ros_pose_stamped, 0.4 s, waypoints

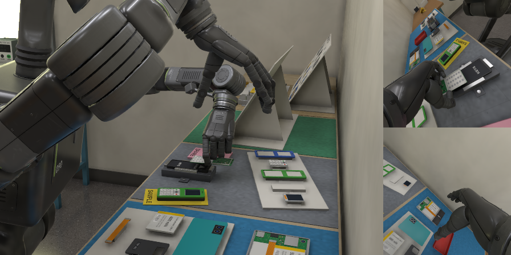R 432 -70 292, 0 0 -100, 100 0 0, 96, tips 15 -12 123, 21 106 124, 4 106 125, -13 107 122, -28 104 102. L 395 272 42, -1 3 -100, 21 98 2, 24, tips 17 -19 107, 16 -74 108, 6 -44 67, -10 -41 61, -21 -40 55. Base. Camera 409 -869 500, -6 95 -30, 100 6 2
right_pose: {position: {x: 0.4319, y: -0.0700, z: 0.2923}, orientation: {x: -0.708, y: -0.707, z: 0.002, w: 0.001}}
right_gripper: {position: 0.0960}
right_thumb: {thumb_x: 0.0150, thumb_y: -0.0120, thumb_z: 0.1231}
right_index: {index_x: 0.0211, index_y: 0.1056, index_z: 0.1242}
right_middle: {middle_x: 0.0040, middle_y: 0.1063, middle_z: 0.1253}
right_ring: {ring_x: -0.0125, ring_y: 0.1067, ring_z: 0.1216}
right_little: {little_x: -0.0281, little_y: 0.1043, little_z: 0.1022}
left_pose: {position: {x: 0.3955, y: 0.2715, z: 0.0424}, orientation: {x: -0.107, y: -0.994, z: -0.013, w: 0.007}}
left_gripper: {position: 0.0243}
left_thumb: {thumb_x: 0.0166, thumb_y: -0.0195, thumb_z: 0.1066}
left_index: {index_x: 0.0164, index_y: -0.0736, index_z: 0.1079}
left_middle: {middle_x: 0.0061, middle_y: -0.0439, middle_z: 0.0674}
left_ring: {ring_x: -0.0097, ring_y: -0.0407, ring_z: 0.0606}
left_little: {little_x: -0.0212, little_y: -0.0403, little_z: 0.0545}
base: {forward: 0.0000, left: 0.0000, turn_left: 0.000}

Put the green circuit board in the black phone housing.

right_pose: {position: {x: 0.4312, y: -0.0697, z: 0.2927}, orientation: {x: -0.708, y: -0.707, z: 0.002, w: 0.000}}
left_pose: {position: {x: 0.3393, y: 0.2823, z: 0.0336}, orientation: {x: -0.107, y: -0.994, z: -0.009, w: 0.028}}
left_gripper: {position: 0.0094}
left_thumb: {thumb_x: 0.0166, thumb_y: -0.0217, thumb_z: 0.1058}
left_index: {index_x: 0.0171, index_y: -0.0709, index_z: 0.1076}
left_middle: {middle_x: 0.0060, middle_y: -0.0439, middle_z: 0.0673}
left_ring: {ring_x: -0.0099, ring_y: -0.0409, ring_z: 0.0605}
left_little: {little_x: -0.0209, little_y: -0.0403, little_z: 0.0544}
base: {forward: 0.0000, left: -0.0001, turn_left: 0.000}
